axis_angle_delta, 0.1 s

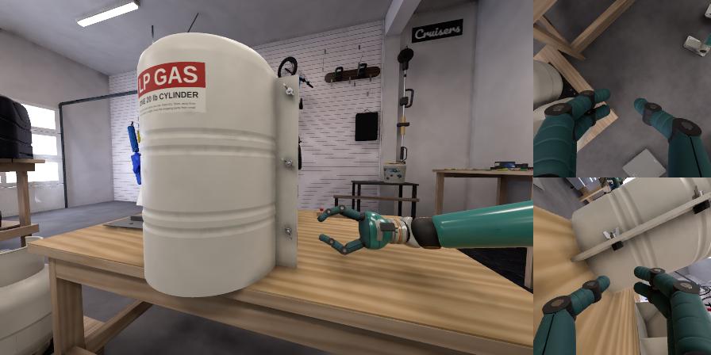R 603 -208 705, 25 97 0, 35 -9 93, 30, tips 0 -24 145, 12 23 146, -12 23 147. L 437 668 732, 12 -23 -97, -92 -40 -2, 30, tips 0 24 145, 12 -23 147, -12 -23 146. Base. Head -6 3. Camera 174 -10 857, 99 -11 -5, -11 -99 0

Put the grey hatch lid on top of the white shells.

right position: 0.0 0.0 0.0; gripper: 3.0; thumb: 0.0 0.0 0.0; index: 0.0 0.0 0.0; middle: 0.0 0.0 0.0
left position: 0.0 0.0 0.0; gripper: 3.0; thumb: 0.0 0.0 0.0; index: 0.0 0.0 0.0; middle: 0.0 0.0 0.0
base: 1.4 3.1 -3.9
